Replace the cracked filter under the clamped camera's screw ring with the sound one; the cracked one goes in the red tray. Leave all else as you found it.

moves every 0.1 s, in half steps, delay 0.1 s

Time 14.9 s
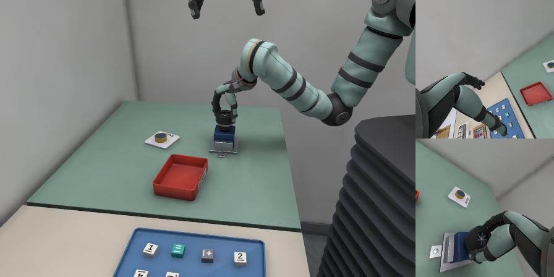C530 R511589437500600501423500564049t513507605i518569606m503568606e589583445 L507514372500600500599500513081t513510603i518411604m503410605e551472303

R501496498498392499500t501527495i499485498m500491498
R501496498498388499500t501530494i499483498m500490498
R501496498497388501500t501532492i499481496m501487497e518432608
R501496498498390499500e504440575
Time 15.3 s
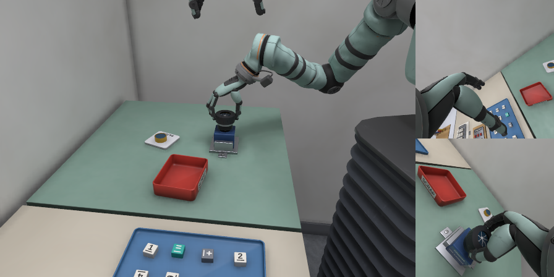C530 R511589436500600501401501485046t514509604i518568605m503567605e594570475 L507514373500600500599500513081t513510603i518411604m503410605e551472303

R501494498498390499500i500481496
R501494498497390501500t500531493e468454537
R501494498497390501500t501529493i499483497e452466517
R501494498498390499500t500527495i499484498m501489498
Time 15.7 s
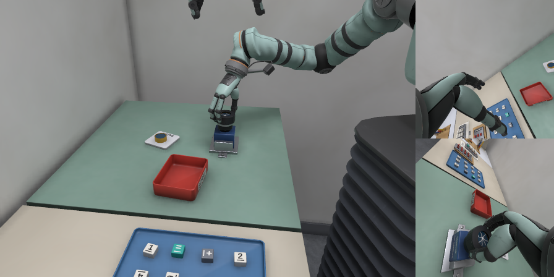C530 R512589436500600501445501416046t513509605i518567605m503567605e588559484 L507514372500600500599500513081t513510603i518411604m503410605e551472303

R502492497498388499500t500525495i499486498e422466493
R502492497500388500500t500523496i499487498m500490498e415470480
R502492497500390500500t501522496i499488498e412466474
R502492497500390500500i499489498m500491498e414462470
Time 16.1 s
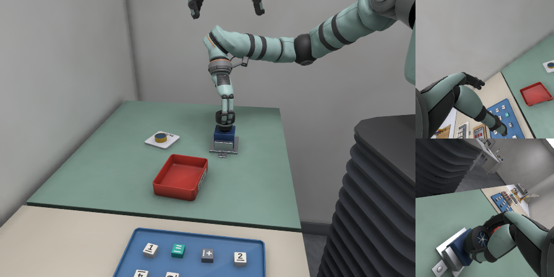C530 R512589437500600500527500404046t512508604i518567605m503567605e571552481 L507514373500600500599500513081t513510603i518411604m503410605e551472303

R502490497500388500500e416460465
R500490496500388500500t500524496i500488498e421452465
R500490496499392502500t501526495i500487498m501490498e426434473
R502490497500410500500t499526495i499486498e440432480
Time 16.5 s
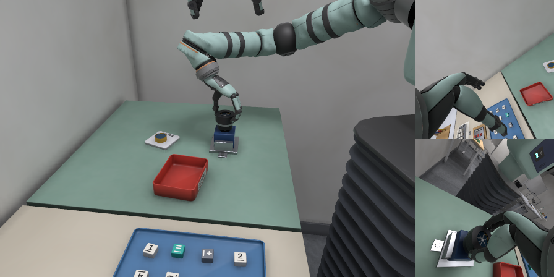C530 R512588437500600499590500456046t514508604i518567605m503567605e555541476 L507514373500600500599500513081t513510603i518411604m503410605e551472303

R502490497500430500500e455446482
R502488497500460500500e475470488
Re490488494
hold
